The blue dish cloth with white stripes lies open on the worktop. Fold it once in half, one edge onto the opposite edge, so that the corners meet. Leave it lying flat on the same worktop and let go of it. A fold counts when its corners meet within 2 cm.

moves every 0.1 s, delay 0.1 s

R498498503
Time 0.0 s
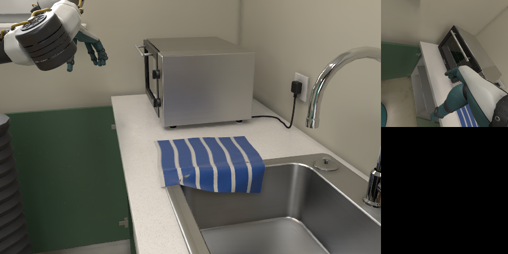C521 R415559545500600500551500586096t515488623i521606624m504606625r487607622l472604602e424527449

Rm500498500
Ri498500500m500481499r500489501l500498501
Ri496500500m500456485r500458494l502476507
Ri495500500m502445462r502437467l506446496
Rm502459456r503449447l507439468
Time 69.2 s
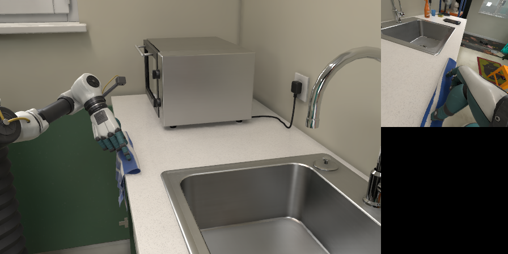C521 R453614502543590511524500403069t515489623i516603624m506543574r490541566l478539560e383580456

Ri499491502
Rt499503500
Rt500502500
hold
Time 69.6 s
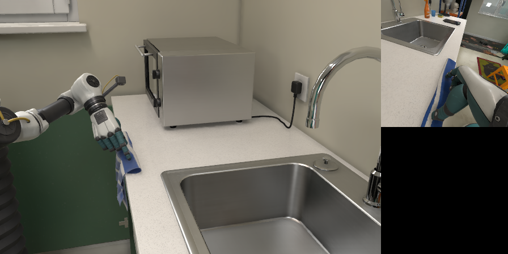C521 R453614502543590510524500403065t514491623i516600625m506543574r490541566l478539560e383580456

Rt501502501
hold
hold
Rt500501500
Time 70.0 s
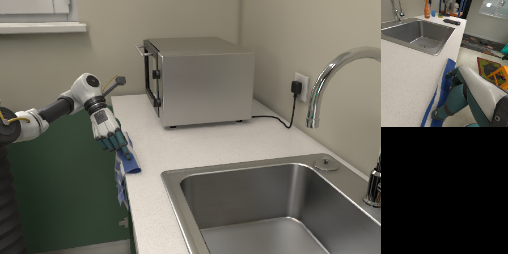C521 R453614502543590510524500403064t515492623i516600625m506543574r490541566l478539560e383580456

Ri498494501
hold
hold
hold
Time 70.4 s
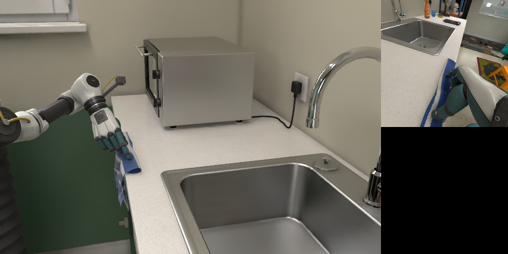C521 R453614502543590510524499403064t515492623i515600625m506543574r490541566l478539560e383580456

hold
hold
hold
Rt501500500
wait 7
Rt499500500
hold
hold
hold
hold
hold
R500502502
R502502503
R505501504i499494501
R509501505
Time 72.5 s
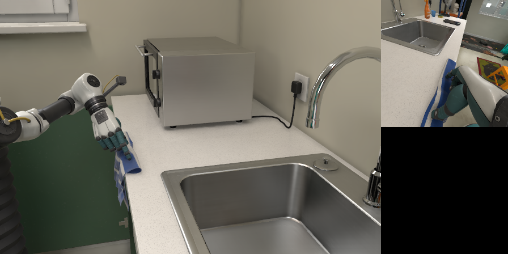C521 R454614502543590510524499403064t515492623i515599625m506543574r490541566l478539560e383580456

R514501506t500498500
R518502507t500496500
R521501508
R523501508
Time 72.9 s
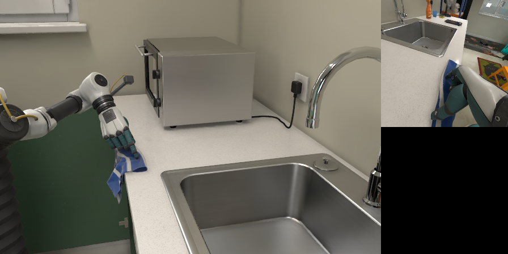C521 R460614504543590510524499403066t515489623i514597626m506543574r490541566l478539560e386580459

R525501509i500497501
R526501509i501497501
R526501509
R525501509i501498500
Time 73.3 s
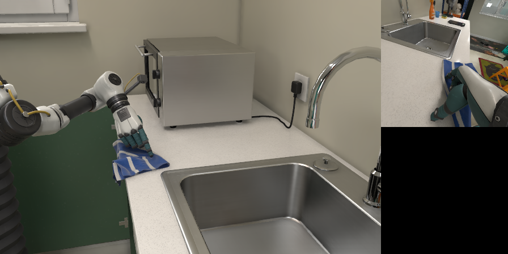C521 R470614507543590510524500403067t515488623i515596626m506543574r490541566l478539560e392579465

R524501509
R522501508i500499500
R519501507i499500500
R516500506
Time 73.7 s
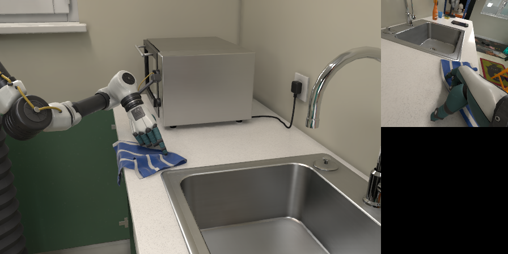C521 R480614510543590510524500403067t515488623i516596626m506543574r490541566l478539560e396578472

R512501504
R508501503
R504501502
hold
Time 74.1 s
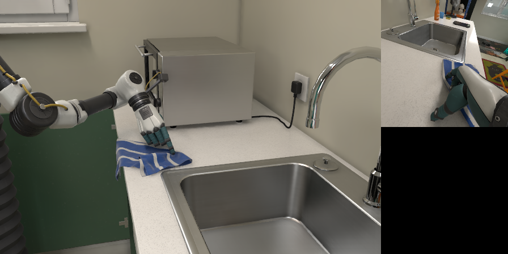C521 R485614511543590510524500403067t515488623i515597626m506543574r490541566l478539560e399578477

R500501501i500498501
hold
hold
Ri500498500
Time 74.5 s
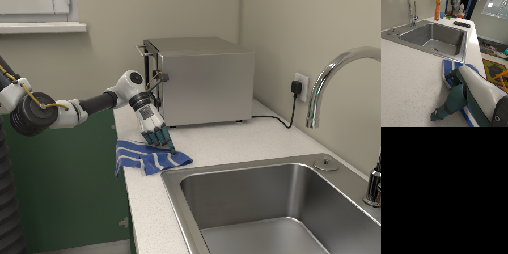C521 R485614511543590510524500403067t515488623i515597626m506543574r490541566l478539560e399578477

Ri500499500
Ri500500499
Ri500501499
hold
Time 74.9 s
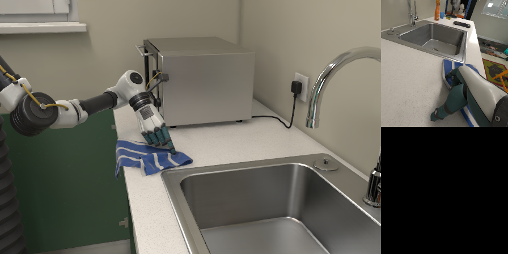C521 R485614511543590510524500403068t515488623i515598625m506543574r490541566l478539560e399578477

hold
Ri500499501
Ri500497501
Ri500496501
hold
